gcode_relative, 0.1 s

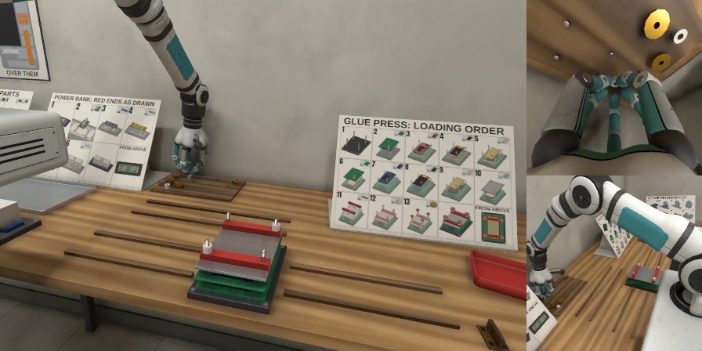R 711 -36 42, 4 12 -99, 32 94 13, 22, tips 0 -19 147, 18 -6 146, 11 15 146, -11 15 147, -18 -6 146. Base. Camera -199 -474 361, 93 19 -32, 21 -98 4

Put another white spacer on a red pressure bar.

G91 G1 X0.2 Y-0.2 Z-3.1 A0.2 B-0.1 C0.0 S21.8
